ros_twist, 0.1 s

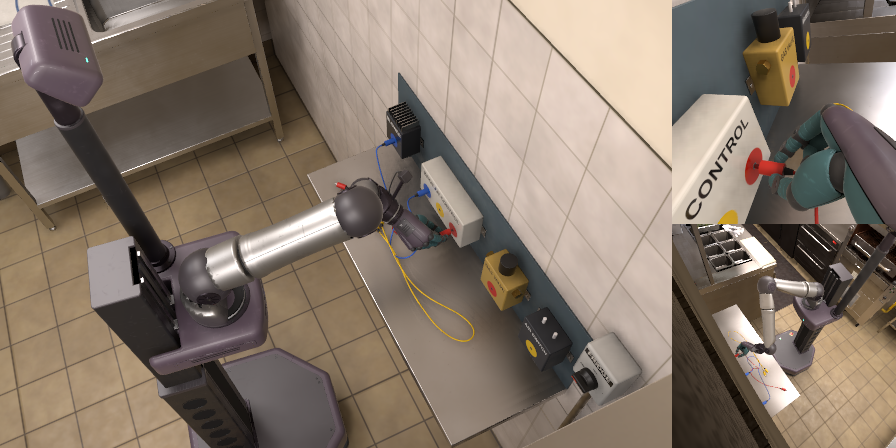R 626 92 121, 72 7 -69, 11 -99 1, 4, tips 13 33 124, 17 58 126, 7 45 63, -10 43 56, -22 42 51. Base. Camera 240 -713 1541, 8 54 -84, 96 -27 -9

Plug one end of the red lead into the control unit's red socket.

twist: {linear: {x: 0.000, y: 0.000, z: 0.000}, angular: {x: 0.00, y: 0.00, z: 0.00}}
gripper: {position: 0.000}
thumb: {thumb_x: 0.000, thumb_y: 0.000, thumb_z: 0.000}
index: {index_x: 0.000, index_y: 0.000, index_z: 0.000}
middle: {middle_x: 0.000, middle_y: 0.000, middle_z: 0.000}
ring: {ring_x: 0.000, ring_y: 0.000, ring_z: 0.000}
little: {little_x: 0.000, little_y: 0.000, little_z: 0.000}
cmd_vel: {linear: {x: 0.000, y: 0.000}, angular: {z: 0.00}}
